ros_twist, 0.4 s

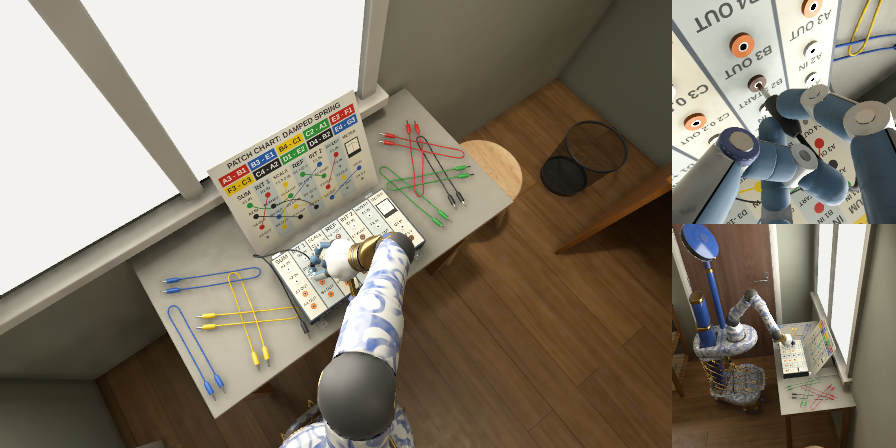R 502 -207 87, 46 46 -76, 54 53 65, 17, tips 0 28 102, 11 -3 143, -9 -4 141. Base. Camera 264 -94 995, 30 -22 -93, -58 -82 1

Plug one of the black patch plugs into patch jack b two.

twist: {linear: {x: -0.009, y: -0.001, z: -0.018}, angular: {x: 0.00, y: 0.00, z: 0.00}}
gripper: {position: 0.014}
thumb: {thumb_x: 0.000, thumb_y: 0.000, thumb_z: 0.000}
index: {index_x: 0.000, index_y: 0.000, index_z: 0.000}
middle: {middle_x: 0.000, middle_y: 0.000, middle_z: 0.000}
cmd_vel: {linear: {x: 0.000, y: 0.000}, angular: {z: 0.000}}
